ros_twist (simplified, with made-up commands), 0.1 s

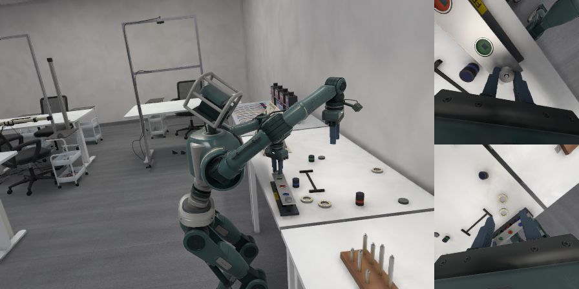R 499 -245 328, 1 1 -100, -57 -82 -1, 49. L 336 59 80, 0 0 -100, -55 83 0, 27. Base. Camera 13 -1384 747, 2 95 -32, 99 -6 -11

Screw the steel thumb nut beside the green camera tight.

right_twist: {linear: {x: 0.000, y: 0.000, z: 0.000}, angular: {x: 0.00, y: 0.00, z: 0.00}}
right_gripper: {position: 0.049}
left_twist: {linear: {x: 0.000, y: 0.000, z: 0.000}, angular: {x: 0.01, y: 0.04, z: -1.94}}
left_gripper: {position: 0.022}
cmd_vel: {linear: {x: 0.000, y: 0.000}, angular: {z: 0.00}}
